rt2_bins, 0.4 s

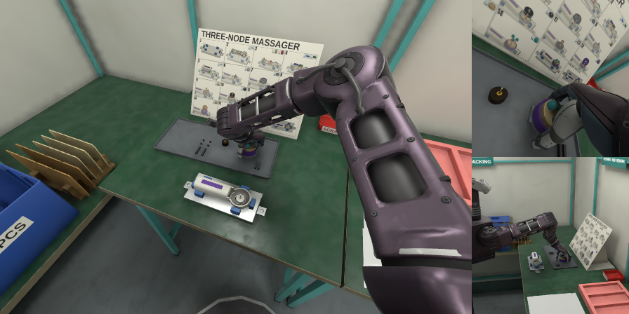R 580 -107 824, 0 0 -100, 67 -74 0, 68, tips 12 -1 105, 20 80 105, 5 80 105, -8 34 56, -18 33 50. Base. Camera 129 -11 1315, 65 -8 -76, -12 -99 0

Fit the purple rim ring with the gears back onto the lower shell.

0 128 128 128 128 128 128 146 128 136 128 128 119 128 128 119 128 128 128 128 128 128 128 128 128 128
